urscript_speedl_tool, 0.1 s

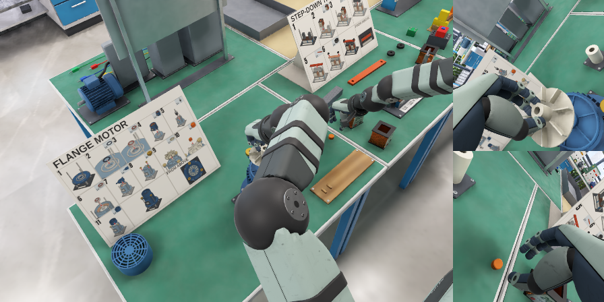R 283 827 773, 0 100 0, -43 0 90, 30, tips 12 18 104, 20 60 105, 5 61 106, -8 34 55. L 28 644 535, 1 100 0, 58 -1 -82, 12, tips 12 -25 104, 21 -52 105, 4 -47 105, -9 -36 47. Base. Camera 902, -7 77 64, 100 10 0

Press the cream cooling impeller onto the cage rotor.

speedl(in_tool([0.000, 0.000, 0.000, 0.00, 0.00, 0.00]), a=5) # right
rq_move(160) # right
set_thumb([0.000, 0.000, 0.000]) # right
set_index([0.000, 0.000, 0.000]) # right
set_middle([0.000, 0.000, 0.000]) # right
set_ring([0.000, 0.000, 0.000]) # right
speedl(in_tool([0.010, 0.016, 0.019, 0.00, 0.00, 0.00]), a=5) # left
rq_move(255) # left
set_thumb([0.000, 0.000, 0.000]) # left
set_index([0.000, 0.000, 0.000]) # left
set_middle([0.000, 0.000, 0.000]) # left
set_ring([0.000, 0.000, 0.000]) # left
set_base([0.000, 0.000, 0.00])
